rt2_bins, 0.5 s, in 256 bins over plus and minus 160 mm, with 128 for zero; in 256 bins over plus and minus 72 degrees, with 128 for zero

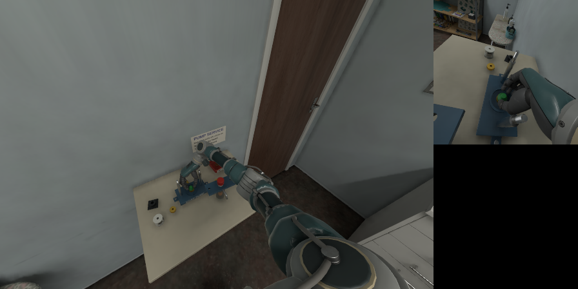R 574 -138 953, -31 8 -95, 24 97 1, 23, tips 15 28 125, 22 66 126, 4 65 125, -13 66 121, -27 68 109. Base. Camera 129 -46 1620, 66 -37 -66, -49 -87 0

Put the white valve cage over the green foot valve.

0 135 137 144 127 126 124 126 128 116 128 128 140 128 128 140 128 128 140 128 128 139 128 128 128 128
